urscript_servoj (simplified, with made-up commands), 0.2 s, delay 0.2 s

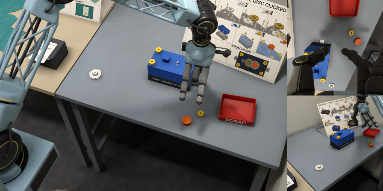R joints 11 46 -39 90 33 56 114, 647 -438 146, 0 0 -100, -100 -10 0, 36, tips 0 -30 176, 30 125 157, 0 29 178, -30 124 157. Torso joints 485. Base. Camera -259 -683 1291, 52 28 -80, 39 -92 -6
servoj([0.1887, 0.7985, -0.6891, 1.5739, 0.5793, 0.9840, 1.9845])
rq_move(195)
set_thumb([0.000, -0.030, 0.176])
set_index([0.030, 0.125, 0.157])
set_middle([0.000, 0.029, 0.178])
set_ring([-0.030, 0.124, 0.157])
set_torso([0.485])
set_base([0.000, 0.000, 0.0000])

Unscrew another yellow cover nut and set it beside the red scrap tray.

servoj([0.0187, 0.9333, -0.8887, 1.4446, 0.7615, 1.1282, 2.6165])
set_thumb([0.000, -0.031, 0.176])
set_index([0.030, 0.125, 0.156])
set_ring([-0.030, 0.125, 0.157])
set_base([0.000, 0.000, 0.0001])
